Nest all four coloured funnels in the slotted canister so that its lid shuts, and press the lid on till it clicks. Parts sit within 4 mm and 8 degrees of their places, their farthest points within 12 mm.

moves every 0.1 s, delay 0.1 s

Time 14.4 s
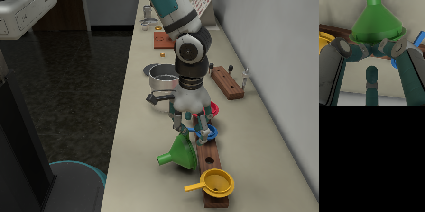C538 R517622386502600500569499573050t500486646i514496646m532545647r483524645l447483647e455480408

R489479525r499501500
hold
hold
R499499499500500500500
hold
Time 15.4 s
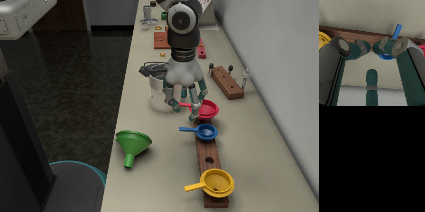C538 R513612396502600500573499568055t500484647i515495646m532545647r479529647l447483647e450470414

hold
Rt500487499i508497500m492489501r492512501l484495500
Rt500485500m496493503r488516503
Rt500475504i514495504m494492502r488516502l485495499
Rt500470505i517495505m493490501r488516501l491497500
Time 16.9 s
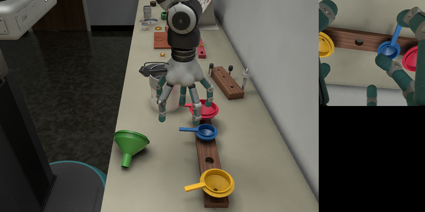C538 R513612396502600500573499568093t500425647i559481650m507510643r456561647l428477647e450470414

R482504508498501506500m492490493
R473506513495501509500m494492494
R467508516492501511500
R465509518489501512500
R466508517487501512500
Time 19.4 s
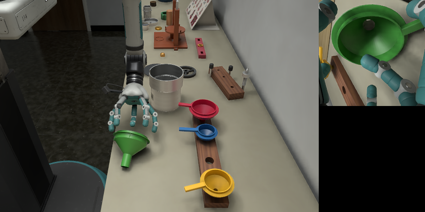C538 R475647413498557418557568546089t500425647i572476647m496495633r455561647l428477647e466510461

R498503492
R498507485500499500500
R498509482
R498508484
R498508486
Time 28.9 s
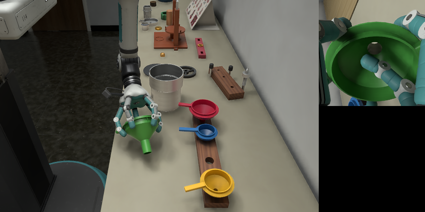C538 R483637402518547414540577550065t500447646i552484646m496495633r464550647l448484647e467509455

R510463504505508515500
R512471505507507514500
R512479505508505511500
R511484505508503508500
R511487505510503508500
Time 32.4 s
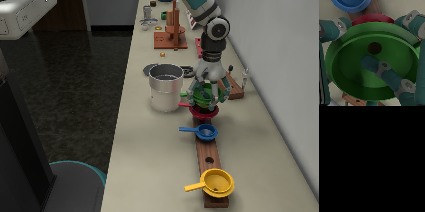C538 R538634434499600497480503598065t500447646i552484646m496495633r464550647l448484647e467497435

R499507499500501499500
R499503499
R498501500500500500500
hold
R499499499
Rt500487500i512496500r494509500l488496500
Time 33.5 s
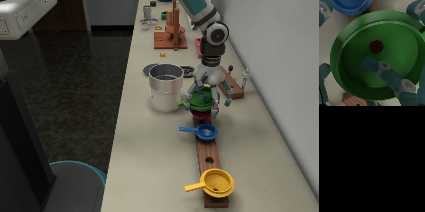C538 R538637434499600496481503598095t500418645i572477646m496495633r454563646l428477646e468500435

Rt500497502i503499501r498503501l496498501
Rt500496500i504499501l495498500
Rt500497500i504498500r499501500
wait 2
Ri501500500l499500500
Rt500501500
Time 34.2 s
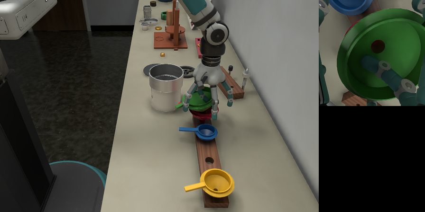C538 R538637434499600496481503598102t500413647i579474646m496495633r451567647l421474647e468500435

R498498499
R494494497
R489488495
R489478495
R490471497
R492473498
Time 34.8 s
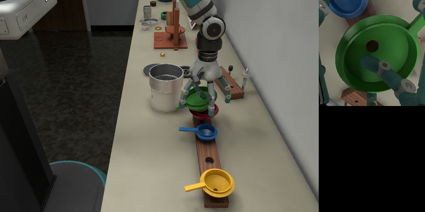C538 R535630432499600497481503598101t500414647i580474646m496495633r451567647l420474647e466494435

R494480499
R496489499
hold
hold
hold
Rt500521502i486504502m510513511r507490502l512504502
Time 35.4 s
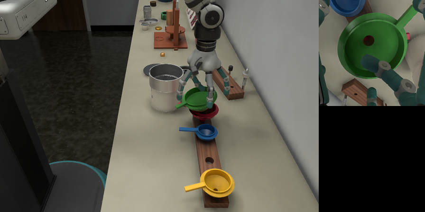C538 R533623432499600496481503598101t500414647i580474646m496495633r451567647l420474647e463486434

Rt500537504i480506504m506507503r512483504l517505503
Rt500537502i480506503m506507502r512484503l516505502
Rt500532499i481506501m505507501r510487501l512504501
Rt500527496i481507500m506509504r506492499l509503499
Rt500519497i481506499m507511505r505493499l508503499
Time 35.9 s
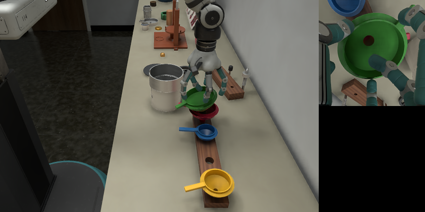C538 R533623432499600496481503598059t500454650i558481650m503503638r463551650l437479649e463486434

Ri483506498m507511504r504494498l506502498
Ri485505498m508511504r504495498l505502498
Ri486505499m508511504r504495498
Ri488504498m508511503
Rm508511502
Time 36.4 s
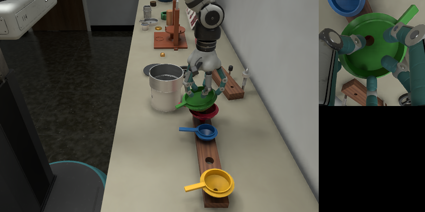C538 R533623432499600496481503598052t500473647i534489648m514519644r470542648l447483647e463486434

Rm508511502
R498499499m508511501
R490498497501503499500i499500500m508511501
R481497495501507498500m508511500
R474497493502512496500m507510499
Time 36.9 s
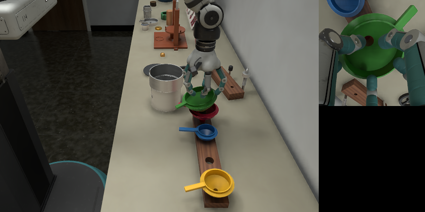C538 R532623432499600497481503598062t500473647i526492646m524533647r471540647l448483646e462485434

R472498493502515495500
R474499493503517495500
R478500494503517495500m501501500
R481501495503517495500
R484502496503518495500
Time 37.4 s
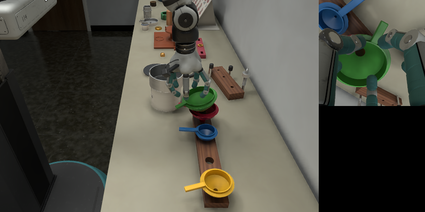C538 R519623429508600500509499600071t500473647i525492646m532545646r471540647l447483646e457476431

R486504496503518496500
R488504496503517495500
R490506497503517495500
R491507498503516495500
R494507499502512497500
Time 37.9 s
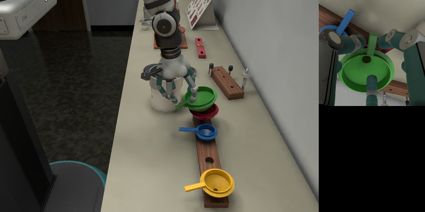C538 R512625427517599501540492591071t500473647i525492646m532545646r471540647l447483646e455473429

R497506499501508498500
hold
hold
R499499499
hold
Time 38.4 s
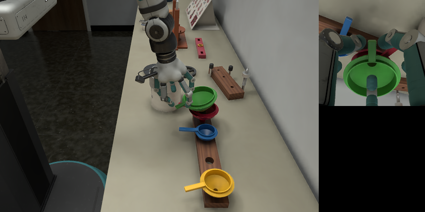C538 R511628427521598501552488585071t500473647i525492646m532545646r471540647l447483646e456474429

R499501499
R502508500
R504515500501500499500
R504519500
R504516499
R501509500
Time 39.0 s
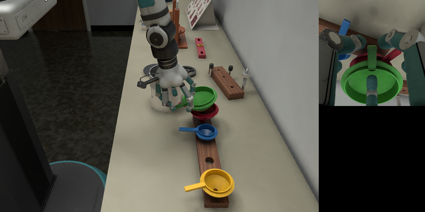C538 R513634427521598502551487585071t500473647i525492646m532545646r471540647l447483646e459479429

hold
R499499500
hold
Rt500510500i492503500r506492499
Rr508489499
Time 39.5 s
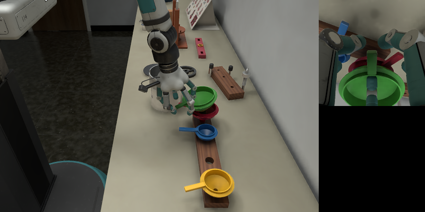C538 R513636427521598502551487585071t500473647i525492646m532545646r471540647l447483646e460481429

Ri492503500r508489499
Ri495502500
Rt500503499i496501500r505493500
Rt500505498i494502499r507490499
Rt500507497i491502497r508489498
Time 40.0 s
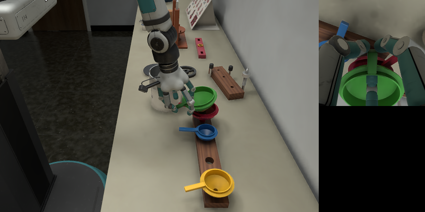C538 R513636427521598502551487585058t500482647i518494648m532545646r478531648l447483646e460481429

Rt500508497i489503496r509487496
Rt500509496i488504494r510486494
Rt500510495i487504492
hold
hold
hold
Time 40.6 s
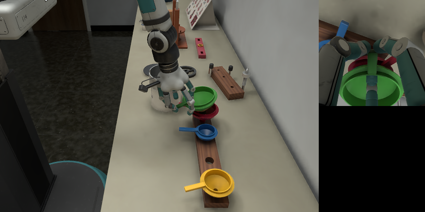C538 R514636427521598502551487585057t500484647i516495647m532545646r478531648l447483646e460481429

hold
R498500499
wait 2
R496493498
R494485498
R494482498
R494484499
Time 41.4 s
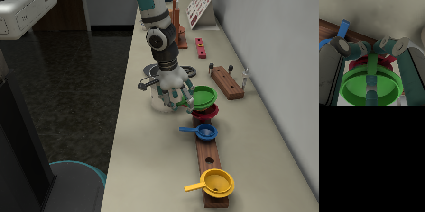C538 R513633427521598502551487585057t500484646i516495647m532545646r477531648l447483646e459478429

R497490499
hold
R499499499
hold
hold
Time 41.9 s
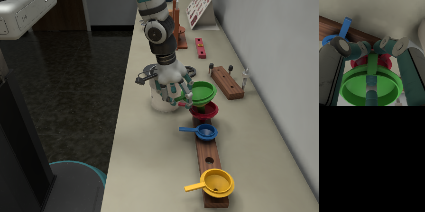C538 R511629427521598502551487585057t500484646i516495647m532545646r477531648l447483646e457475429

hold
hold
hold
R500498500
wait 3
R496490499
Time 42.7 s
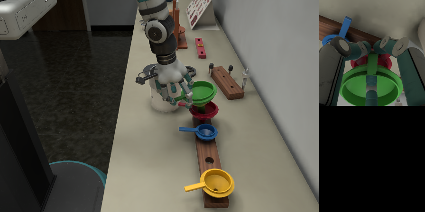C538 R511629427521598502551487585057t500484646i516495647m532545646r477531648l447483646e456475429

R495480499
R495476499
R495478500500501501500
R495472504500505503500
R493465511501508504500
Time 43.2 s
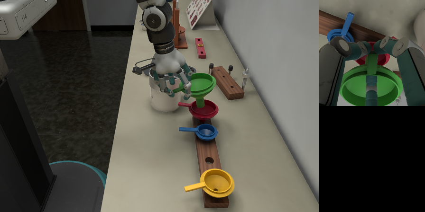C538 R509619427520598501553488584057t500484646i516495647m532545646r477531648l447483646e452468429

R486463523501512506500
R479466533501514508500
R475473541501514508500
R473480545501513507500
R472487548501511506500
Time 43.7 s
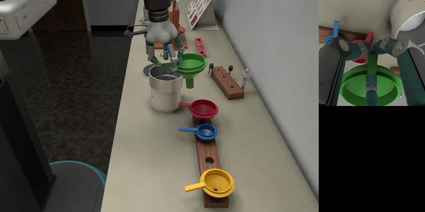C538 R500603443509600499571495570057t500485646i516495647m532545646r477531648l447483646e440455438

R471491548501509505500
R471494546502507504500
R473496543502506503500
R479497533501504502500
R486499522501502502500
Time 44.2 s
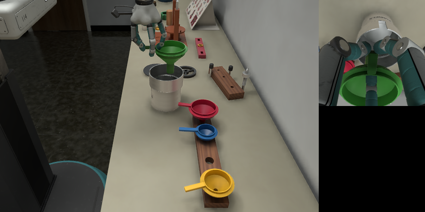C538 R486599468501600499581499559057t500485646i516495647m532545646r477531648l447483646e432451450

R492500510
hold
R499499499
hold
R499500499
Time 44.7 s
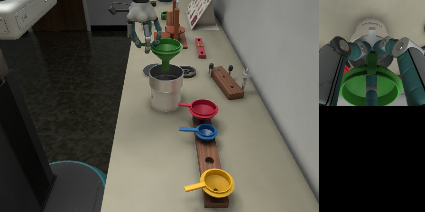C538 R483599472500600500581500558057t500485646i516495647m532545646r477531648l447483646e431451453

R499508499
R500517500
R500526500500501499500
R500532500499501499500
R499535500
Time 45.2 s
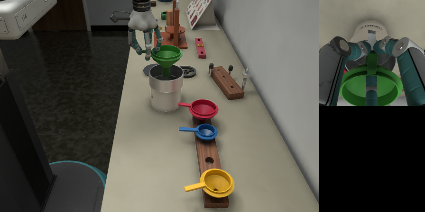C538 R483608472500600500582500557057t500485646i516495647m532545646r477531648l447483646e436455454

R499535500500501500500
R499533499
R500531499
R499530499500500499500
R499528499
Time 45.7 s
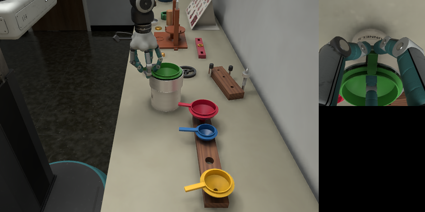C538 R484626473500600499582501557057t500485646i516495647m532545646r477531648l447483646e447468459

R499524499
R499518499
R499513499
R499508499
R499504499
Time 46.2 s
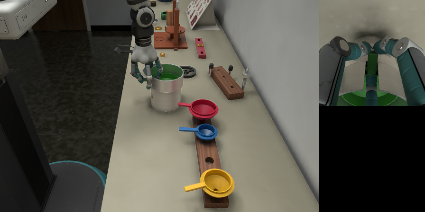C538 R484637473500600499582500557057t500485646i516495647m532545646r477531648l447483646e453477462

hold
hold
hold
Rt500487499i508497500r491512501
Rt500489497r490513501
Rt500489497i508497499r490514501
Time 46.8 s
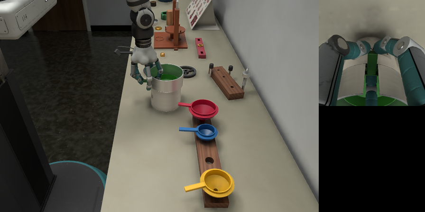C538 R483638472500600499582500557062t500480645i518494646m532545646r474534649l447483646e454478462

Rt500493500i508498500r492511499
Rt500498502i503499500r497506498
Rt500501503r499502498
Rr501500498
hold
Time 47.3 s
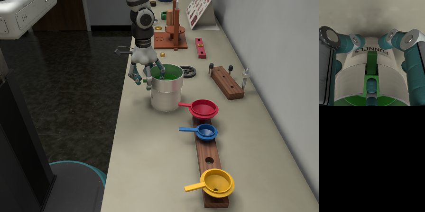C538 R483638472500600499582500557077t500472646i526492646m532545646r466547648l447483646e454478462

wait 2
R499489499
R499477499
R499463499
R500456499
R503459496
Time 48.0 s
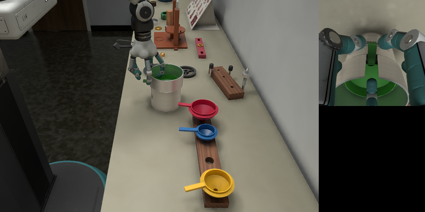C538 R483629472500600499582500557076t500473647i526492646m532545646r466546647l447483646e450471460

R508468491500501500500
R519481483500502501500
R529492475500503501500
R536500469500503501500
R539503466500504500500
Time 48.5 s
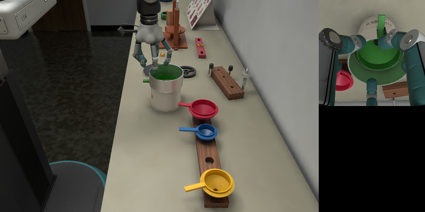C538 R491616466500600499584501554076t500473647i526492646m532545646r466546647l447483646e445463453

R540506465500505500500
R540509465501507500500
R539515466501508501500
R536521468500508501500
R529529475500508500500
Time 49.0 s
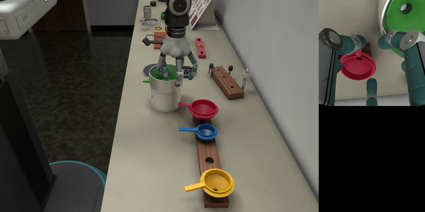C538 R513620448498600501589501545076t500473647i525492646m532545646r466546647l447483646e456474442

R521533481500508500500
R511530489500506500500
R504522495
R500511499500501499500
hold
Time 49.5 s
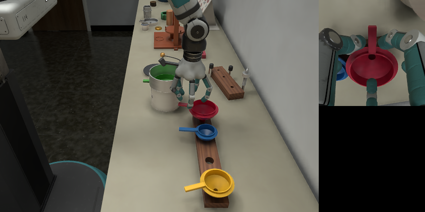C538 R523635440496600501594503535076t500473647i525492646m532545646r466546647l447483646e465490437

hold
hold
Rt500494500i506498500r496505500
hold
Rr497504500
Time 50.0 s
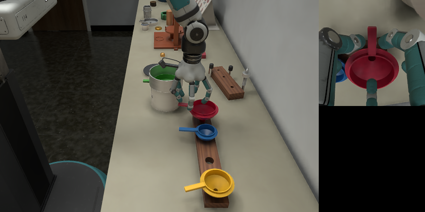C538 R523636440497600501594502535080t500471647i528491646m532545646r465548647l447483646e465491437

Rr499502500
hold
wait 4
R499508499
R499517499
R499519498
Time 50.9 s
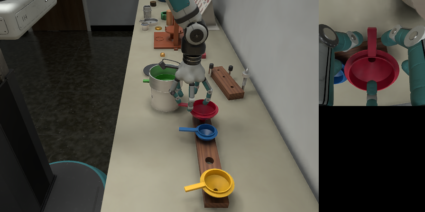C538 R523639440497600501594502535084t500467647i531490646m532545646r463551647l447483646e465492437

R500515497
R499508497500497500500
R499502498500495500500
R498499497500494499500
R498499496500494499500
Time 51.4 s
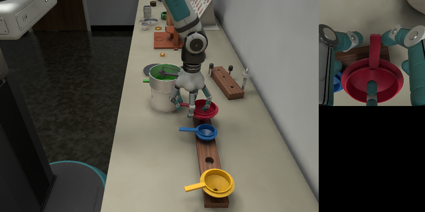C538 R523644439497600501592503539084t500467647i531490646m532545646r463551647l447483646e467497437

R499499496500494500500
R499499497500495500500
R496499498500497500500
R494499499
R492499501500501500500
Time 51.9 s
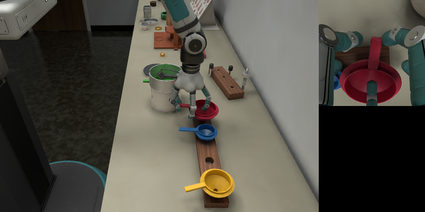C538 R522644438497600501588502547084t500467647i532490646m532545646r463551647l447483646e467497436

R490499503500503500500
R489499504500505500500
R488499504500505500500
R492499502
hold
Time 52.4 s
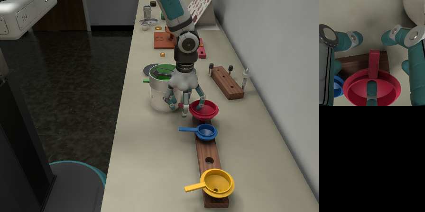C538 R517644440497600501591502541084t500467647i532490646m532545646r463551647l447483646e466494437

hold
hold
hold
hold
hold
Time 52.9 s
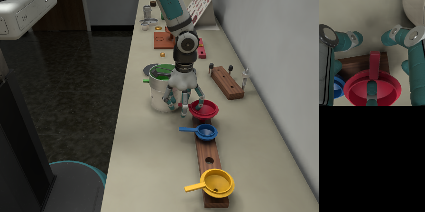C538 R517644440497600501591502541084t500467647i532490646m532545646r463551647l447483646e466494437

hold
hold
R500498501500502500500
R500498502500503501500
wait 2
Ri499500501
